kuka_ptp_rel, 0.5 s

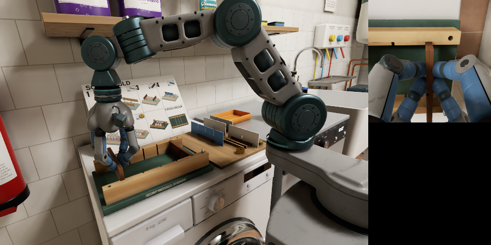R joints 13 -70 28 78 -1 71 19, 472 345 93, 3 5 -100, 78 62 6, 12, tips 0 -16 156, 16 0 156, 0 15 156, -16 0 156. Torso joints 521. Base. Camera 7 466 327, 76 -57 -30, -61 -79 -7

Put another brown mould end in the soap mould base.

PTP_REL {A1 2.45, A2 -2.73, A3 3.36, A4 0.15, A5 -0.05, A6 -3.02, A7 0.31}
GRIP(0.0)
SET_index({index_x 0.0, index_y -1.0, index_z 0.0})
SET_ring({ring_x 0.0, ring_y -1.0, ring_z -1.0})
